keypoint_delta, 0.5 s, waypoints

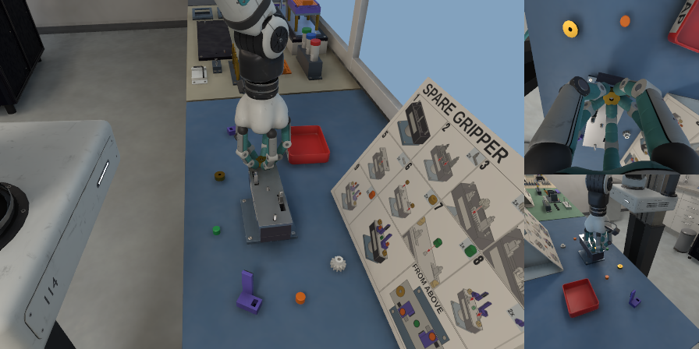R -1 451 590, 0 100 -1, 86 0 -52, 18, tips 0 -17 146, 16 -5 146, 9 14 147, -10 13 146, -16 -6 146. Camera 548, 0 64 77, 100 0 0

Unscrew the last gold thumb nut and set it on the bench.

R500499499511500470487500532t500515491i477507484m487478484r513483487l522511485
